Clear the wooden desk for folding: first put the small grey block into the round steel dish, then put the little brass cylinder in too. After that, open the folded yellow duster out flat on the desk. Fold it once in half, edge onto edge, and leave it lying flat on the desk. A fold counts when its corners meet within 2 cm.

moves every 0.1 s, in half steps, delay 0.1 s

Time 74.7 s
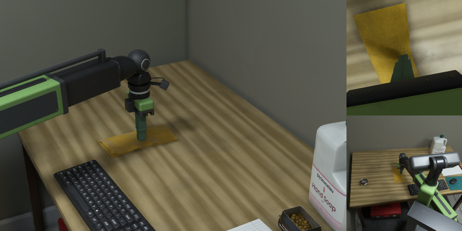C528 R475732649500600500544500410000e460667631

R502514499
R500502500e479488504
R500488500e479474504
R500480500e479466504
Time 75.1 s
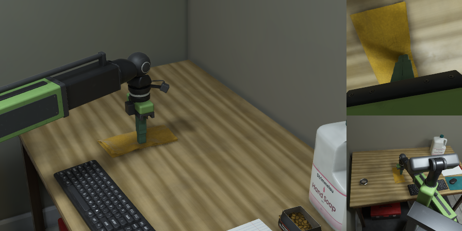C528 R475733649500600500544500410000e460668631

R503484501e480470506
hold
R503506501
hold
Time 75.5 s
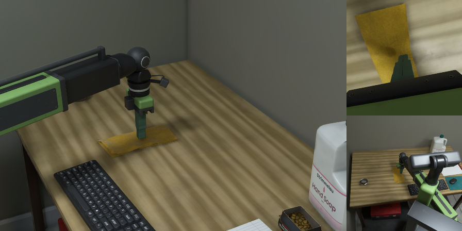C528 R474729649500600500544500410000e460664631

hold
R500512496499500498540
R500512493496500498540
R500512493496500498540
R500514496497500499540
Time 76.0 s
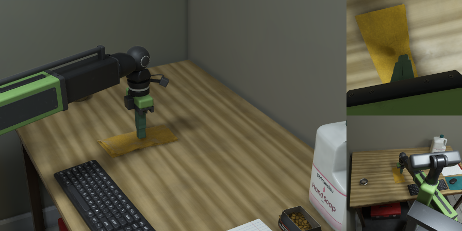C528 R474729649500600499544499410000e459663631

R501514497500500500540
R502514499500500500537
hold
hold
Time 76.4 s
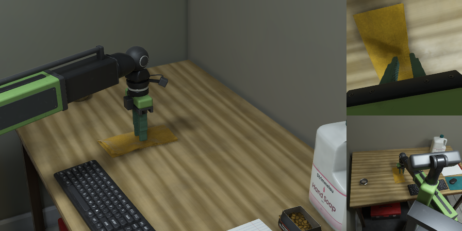C528 R474729648501600498544498410036e459664631

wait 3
R501514502
R501524502e479510504
R501538502e479526504
R502554499e480540503
